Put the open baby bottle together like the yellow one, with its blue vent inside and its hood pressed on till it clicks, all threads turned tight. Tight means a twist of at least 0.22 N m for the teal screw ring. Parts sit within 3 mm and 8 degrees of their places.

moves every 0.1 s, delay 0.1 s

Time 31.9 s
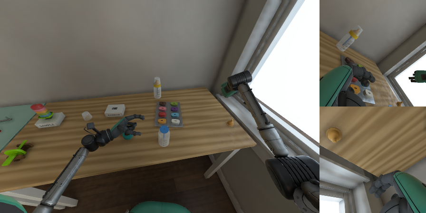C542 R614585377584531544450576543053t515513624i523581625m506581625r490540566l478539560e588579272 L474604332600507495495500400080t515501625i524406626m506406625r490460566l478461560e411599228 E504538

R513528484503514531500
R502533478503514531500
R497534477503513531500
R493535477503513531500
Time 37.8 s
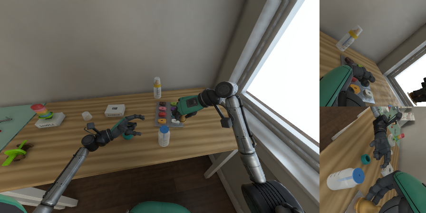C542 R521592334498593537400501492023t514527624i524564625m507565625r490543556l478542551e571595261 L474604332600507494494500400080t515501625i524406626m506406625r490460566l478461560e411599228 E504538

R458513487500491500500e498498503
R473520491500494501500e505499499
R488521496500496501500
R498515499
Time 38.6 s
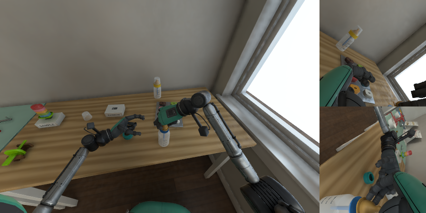C542 R506601329493593536402500480022t516527624i523565625m506565625r490543556l478542551e572595260 L474604332600507494494500400080t515501625i524406626m506406625r490460566l478461560e411599228 E504538

R500503499500500499500
R499507499500500498500
R498510499501500498500t499508498
R499509500
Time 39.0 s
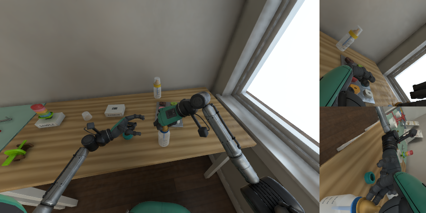C542 R506603329494593537402502480022t516527624i523565625m506565625r490543556l478542551e572595260 L474604332600507494494500400080t515501625i524406626m506406625r490460566l478461560e411599228 E504538

hold
hold
R500500500
hold
hold
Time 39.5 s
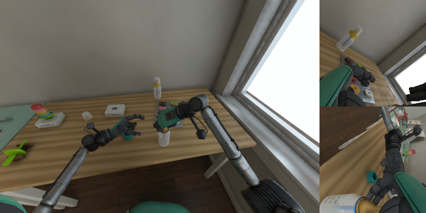C542 R506604329495593537402502480022t515527624i523565625m506565625r490543556l478542551e572596259 L474604332600507494494500400080t515501625i524406626m506406625r490460566l478461560e411599228 E504538

Rt500504499i500498500m500498499 L500506500505504506500
R500500500499501500500t501500500i500500501m500499500 L501513501510508512500
Rt500499500i500501500m500501500 L502518502515512519500
Rt500498500i500502500m500502500 L501519503518514523500
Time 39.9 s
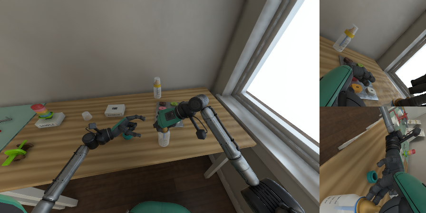C542 R506604329495593536402502481025t515526624i523566625m506566625r490543556l478542551e572596259 L474610332595526485481513403080t515501625i524406626m506406625r490460566l478461560e410599233 E504538

Rt500498500i500503499m500503500 L495514505520516526500
Rt500497500i500503500m500503500 L488509507521517527500
R500499499t500493500i500508500m500509500r500499502l500499503 L484504508521517527500
R500497499501499499500t500488500i500513500m500514500r500498506 L483502508520517526500
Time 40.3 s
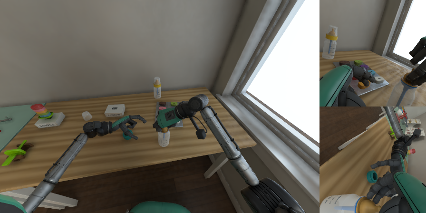C542 R506604329495593536402502481032t515522624i523570625m506570625r490543557l478541551e572596259 L470615334578559478456526414080t515501625i524406626m506406625r490460566l478461560e404595243 E504538

R501490496502497498500t500484500i500518500m500517500r500499505l501498506 L484500508519517526500
R501483493504495495500t500482500i500519500m500518500l500499504 L484500508519518527500
R501479490509490488500t500482500i500516500m500518500r500500502l500500503 L484501508519518528500
R500479489514485482500t500483500i500517500m500518500r500500502l500500502 L483503508518518528500
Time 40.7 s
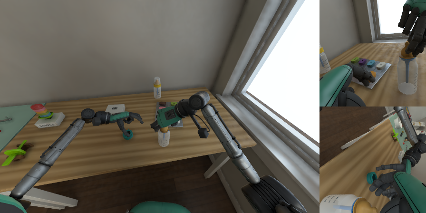C542 R506598326501590544405515472081t515499625i524594626m506595626r490541562l478540557e573594262 L461617338540590484424523439080t515501625i524406626m506406625r490460566l478461560e398588253 E504538

R501480489517481478500t500486498i500513499m500514499r500500502 L483505507516517527500
R503483489517481476500r500500502 L483508507514516525500
R506485490517481476500m500504500r500500502l501500501 L487511506512514522500
R508488490517480476500e516475519 L491513504509511517500
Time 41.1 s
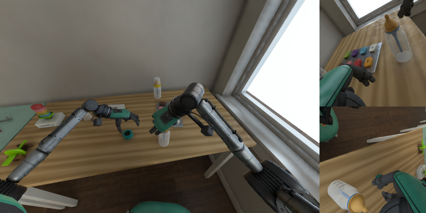C542 R508591323513576563423548458096t515489623i524605625m506606625r490541564l478540558e576586271 L454621341509599496409507458080t515501625i524406626m506406625r490460566l478461560e396582259 E504538

R511493490517480476500r500499501e521475515 L496509502505506510500
R514498491518480476500i500501500r500499501l500499501 L499503500
R515504492517480477500
R514509493517480477500
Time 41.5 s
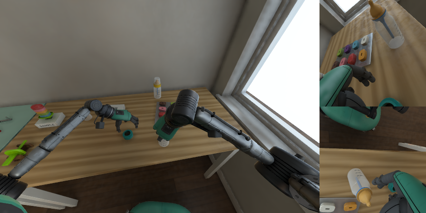C542 R513589321514553583457579457096t515488623i524605624m506607626r490540566l479539560e585578275 L453623342500600500407500463080t515501625i524406626m506406625r490460566l478461560e395582260 E504538

R513513495517481476500
R512515496518481476500
R511516497518481476500
R510516497517480477500
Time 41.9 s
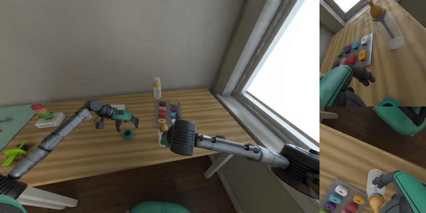C542 R518595319501525597502597475096t515488623i524606624m506607626r490540566l478539560e592573273 L453623342500600500407500463080t515501625i524406626m506406625r490460566l478461560e395582260 E504538

R510516498517480477500e516493492
R510517498517480476500e516497488
R509517499518480476500
R509516499518480476500
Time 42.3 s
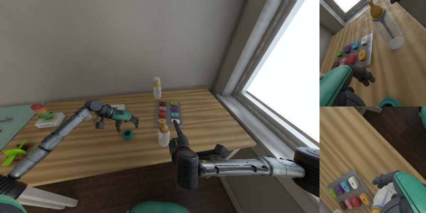C542 R520600319481507598533594499096t515488623i524606624m506607626r490540566l478539560e598571269 L453623342500600500407500463080t515501625i524406626m506406625r490460566l478461560e395582260 E504538

R509516500518481477500
R508517501518481477500
R508517502518480476500
R508517502517480476500
